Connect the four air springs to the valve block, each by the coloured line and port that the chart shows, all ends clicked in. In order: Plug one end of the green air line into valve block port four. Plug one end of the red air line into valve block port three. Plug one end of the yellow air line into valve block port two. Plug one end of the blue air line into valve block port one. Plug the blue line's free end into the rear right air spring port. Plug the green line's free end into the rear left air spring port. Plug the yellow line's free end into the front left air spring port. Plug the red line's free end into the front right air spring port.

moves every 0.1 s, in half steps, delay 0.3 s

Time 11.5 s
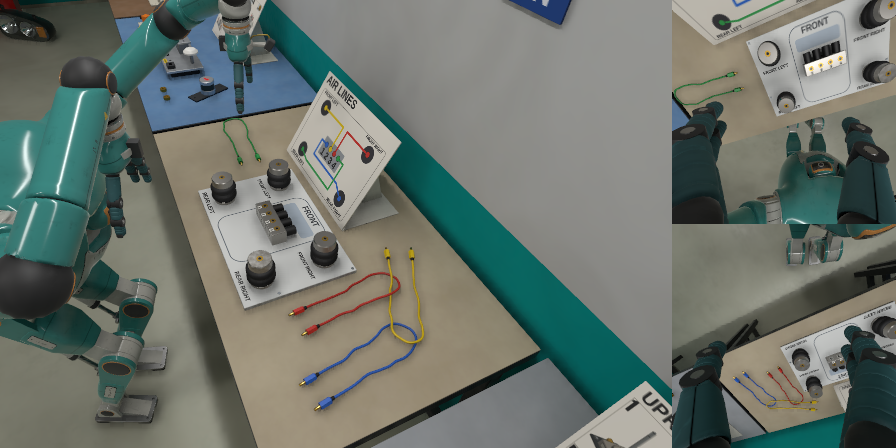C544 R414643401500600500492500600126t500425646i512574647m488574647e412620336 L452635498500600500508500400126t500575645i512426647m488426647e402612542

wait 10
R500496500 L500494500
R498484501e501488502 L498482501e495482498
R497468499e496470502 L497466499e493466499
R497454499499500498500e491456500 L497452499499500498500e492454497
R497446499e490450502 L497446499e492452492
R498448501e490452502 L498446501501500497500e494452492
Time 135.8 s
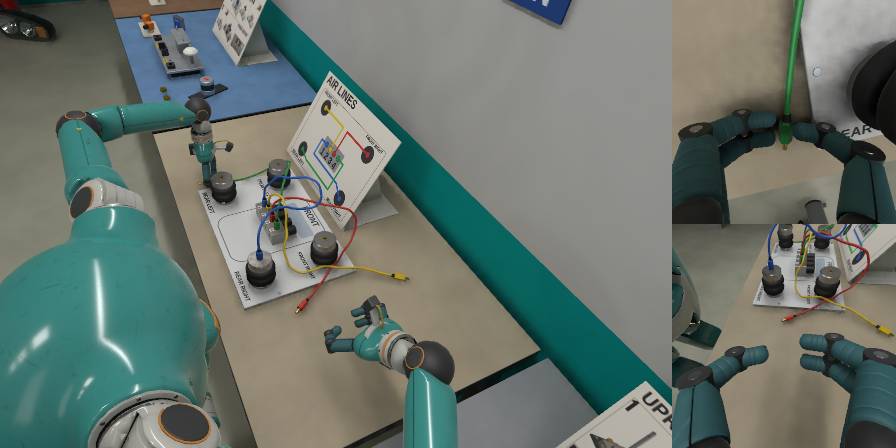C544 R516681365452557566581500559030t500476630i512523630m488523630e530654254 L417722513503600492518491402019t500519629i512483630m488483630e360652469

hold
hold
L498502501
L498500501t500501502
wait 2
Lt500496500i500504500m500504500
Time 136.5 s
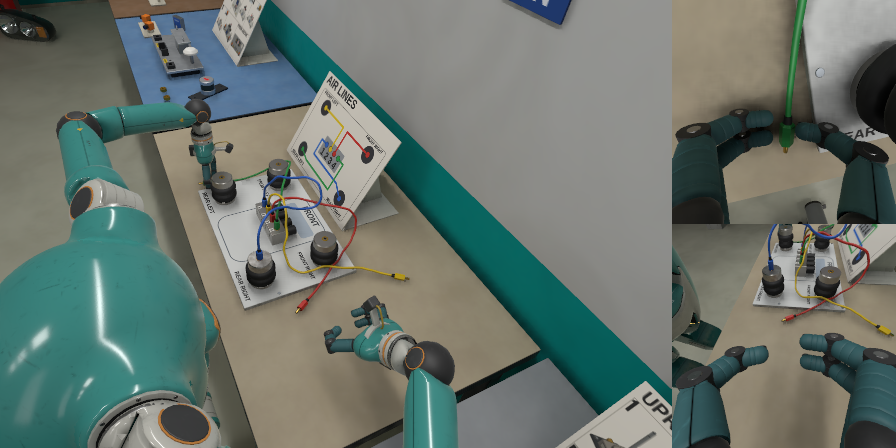C544 R516681365452557566581500559030t500476630i512523630m488523630e530654254 L417722513504600492518491402022t500520630i512482630m488482630e360653469

Lt500495500i500505500m500505500
Lt500495500
Lt500496500i500505500m500505500
Lt500497500i500505500m500505500
Lt500497499i500505500m500502500
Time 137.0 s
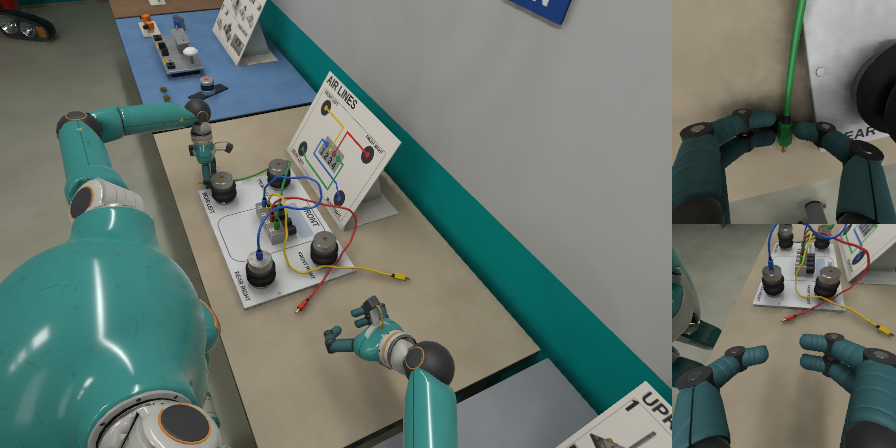C544 R516681365452557566581500559030t500476630i512523630m488523630e530654254 L417722513503600492518491402013t500516630i512486630m488486630e360653469

Lt500501499i500505500m500499500
Li500505500
Lt500497498i500502499m500503499
hold
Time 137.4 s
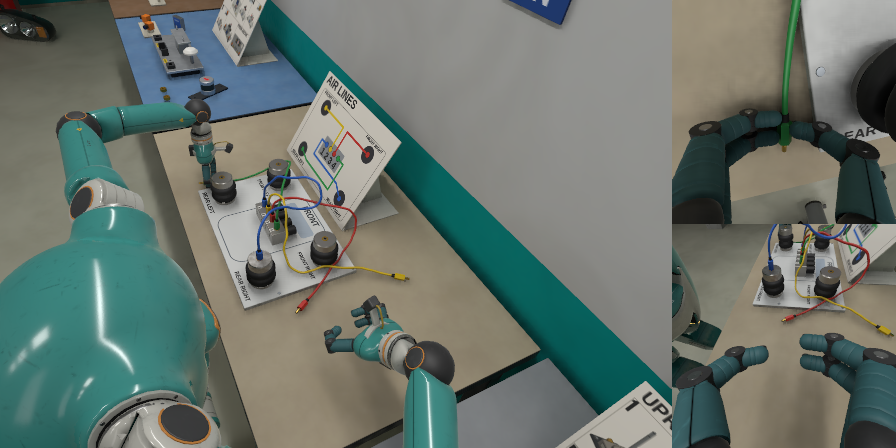C544 R516681365452557566581500559030t500476630i512523630m488523630e530654254 L417722513503600492518491402008t500514630i512491631m488488631e360652469

Lt500495498m500504499
L500496500t500495498i500502499m500504499
L500490500t500494497i500503498m500504498
L500480500i500504498m500505498
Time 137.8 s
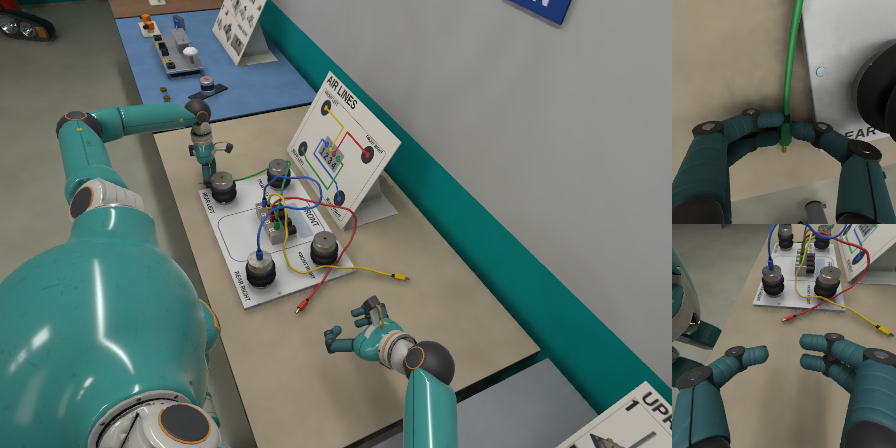C544 R516681365452557566581500559030t500476630i512523630m488523630e530654254 L417722513503600492518491402007t500514629i512491630m488488630e360652469

L500472500500498500500t500493497
L500470500t500493496i500505497m500506497
L500472500t500492496m500507497
L500482500i500506497
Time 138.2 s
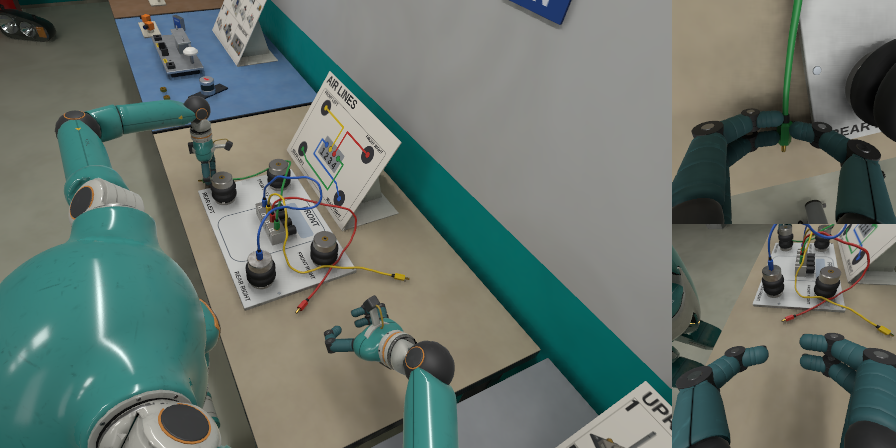C544 R516681365452557566581500559030t500476630i512523630m488523630e530654254 L417718513503600492519491402007t500514630i512491631m488488631e360652469

L500492500
Lt500491494i500507496m500508496
hold
L502496499
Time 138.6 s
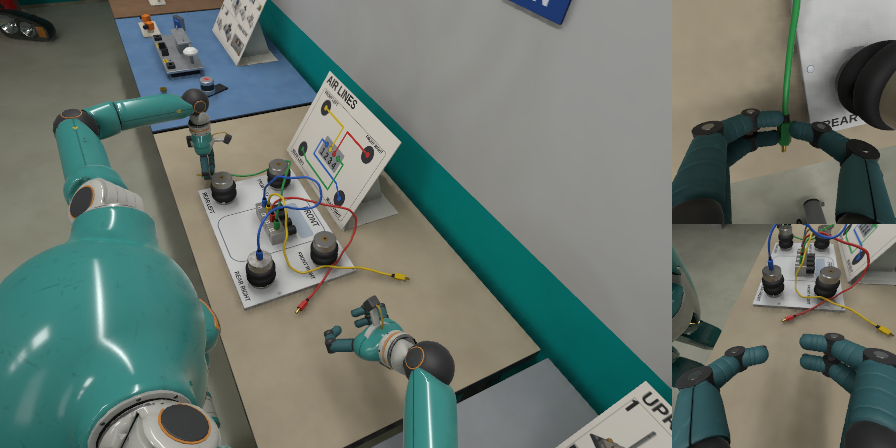C544 R516681365452557566581500559030t500476630i512523630m488523630e530654254 L417714513503600492519491402007t500514630i512491631m488489631e359651469

L502474499t500489493i500508495m500509495
L500448500499500498500
L500426500499500494500
L501410497502502490500t500488493i500509495m500510495
L504396494502502484500t500488492
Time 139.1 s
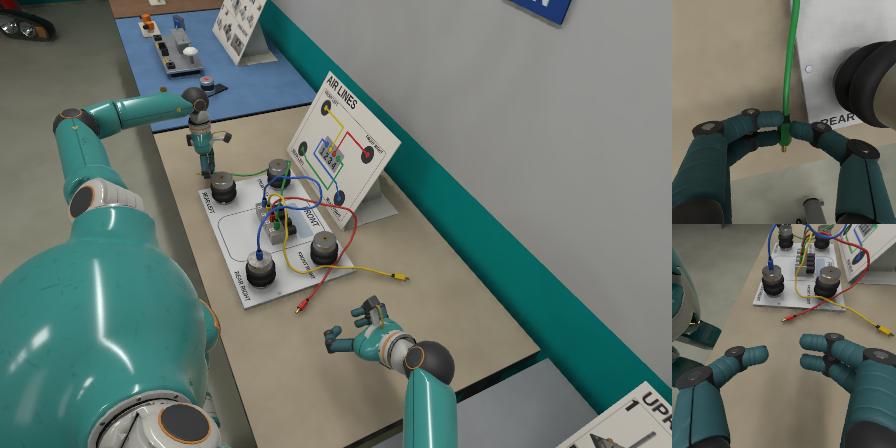C544 R516681365452557566581500559030t500476630i512523630m488523630e530654254 L417711513504600492519491402007t500514630i512491631m488489631e359650468

L506388489501504478500t500487491i500510494m500511494
L507392482502506471500e481490487
L511396475504506465500t500486491e474488481
L514402472505506461500e478498484
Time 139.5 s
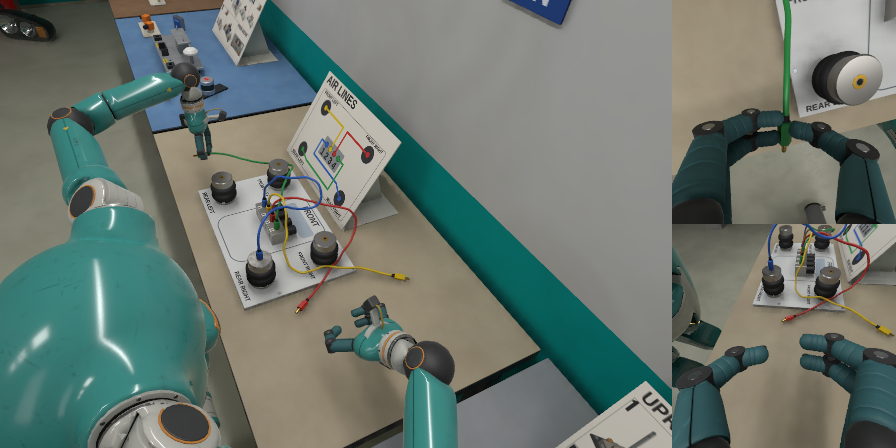C544 R516681365452557566581500559030t500476630i512523630m488523630e530654254 L418690512514599493517491402006t500513630i512491631m488489631e356649467

L515408469504508459500t500486490i500512492m500512493e477502482
L513416470505510456500t500485489i500513491m500514492e476512480
L509424470504510455500t500485489i500515489m500516490e479528481
L506430469505508452500e485546485
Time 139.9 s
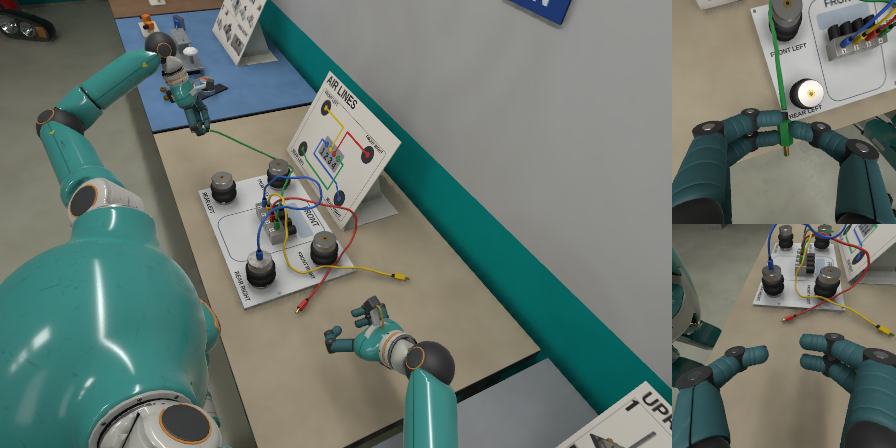C544 R516681365452557566581500559030t500476630i512523630m488523630e530654254 L422668507539592495509491401005t500512630i512491632m488488631e351648463

L506442469507508451500t500485489i500516487m500519489e486556482
L510468474507508451500t500489493i500507496m500514492
L517494479506508454500t500491496m500508497
L516516482504508455500i500508497m500508497
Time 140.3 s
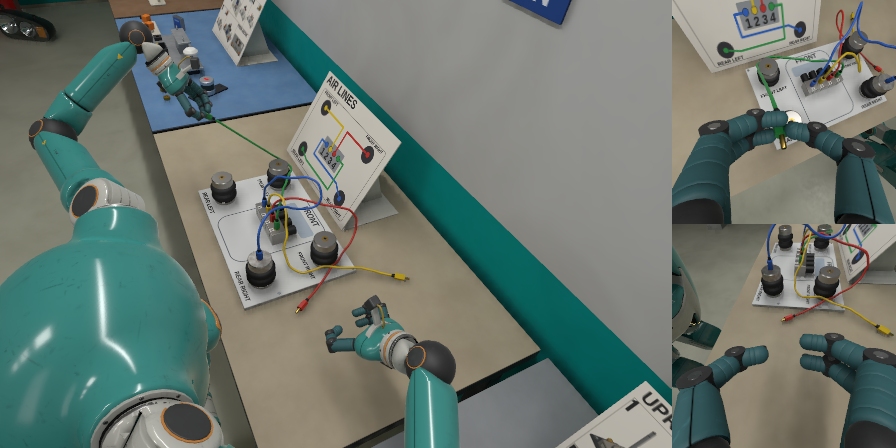C544 R516681365452557566581500559030t500476630i512523630m488523630e530654254 L425653501566575495500494400000t500503625i512500626m488496627e347657459

L512532482503506453500t500491495m500509496
L509546485503504453500t500490494m500510495
L509556490502504455500t500491494m500509495
R500500500 L508568492500502456500t500493496i500506497m500507496e551624447
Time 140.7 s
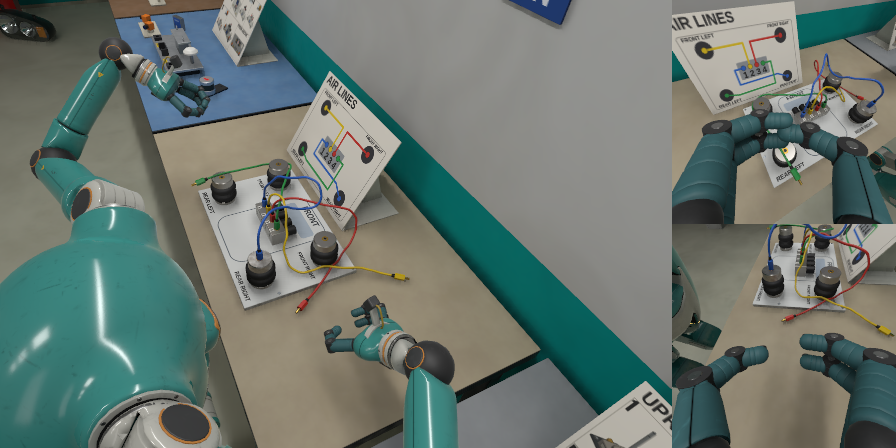C544 R516681365452557566581500559030t500476630i512523630m488523630e530654254 L429652496587548494493499400000t500502626i512500627m488498628e347677452

L508580494498500460500t500494497i500504498m500506497e561620440
L509594496494500467500m500505497
L512602497494500476500t500495497i500503498m500504497
L513594499496500486500t500496498i500503499m500504498
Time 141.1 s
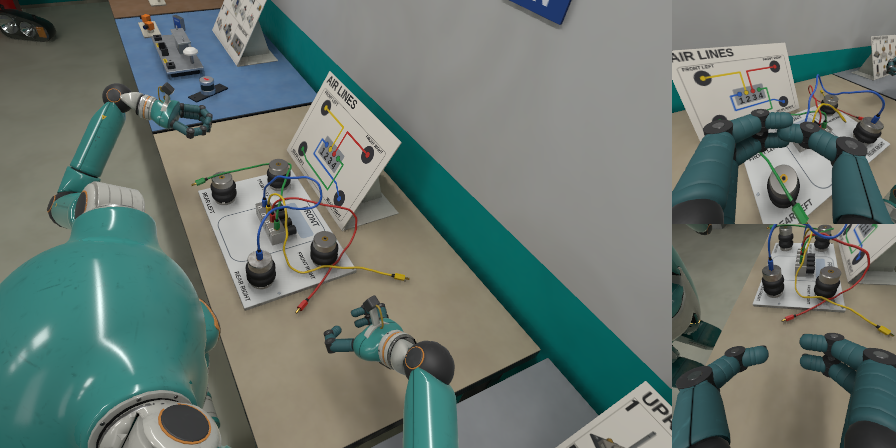C544 R516681365452557566581500559030t500476630i512523630m488523630e530654254 L431664494598516493492503400000t500502626i512500628m488499629e356703440

L509578500498500495500t500495497i500504498m500505497
L504548500
L502520499t500496497i500503498m500504497
hold
